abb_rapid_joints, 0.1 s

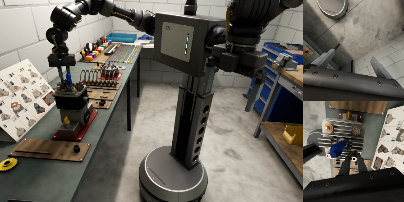R joints 113 15 -128 71 -66 31 -102, 637 -231 1066, 0 0 -100, 92 -40 0, 21. L joints -20 135 20 103 -72 39 126, 439 485 1226, 0 0 -100, 0 100 0, 110. Torso joints 795. Base. Camera 866 689 1442, -57 -66 -49, -77 63 5
T_ROB_R: MoveAbsJ [112.5,15.4,-128.5,70.5,-66.4,31.0,-102.1], vmax, fine, tool0;
T_ROB_R: g_MoveTo 20.9;
T_ROB_L: MoveAbsJ [-19.7,135.4,20.0,103.2,-71.9,39.2,125.8], vmax, fine, tool0;
T_ROB_L: g_MoveTo 110.0;
Set_torso [795.1];
Set_base [0.0,0.0,0.0];

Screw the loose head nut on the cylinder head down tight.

T_ROB_R: MoveAbsJ [112.7,15.2,-129.1,70.7,-65.7,31.3,-132.2], vmax, fine, tool0;
T_ROB_L: MoveAbsJ [-19.7,135.3,20.0,103.2,-71.9,39.1,125.9], vmax, fine, tool0;
Set_base [0.2,0.0,0.0];
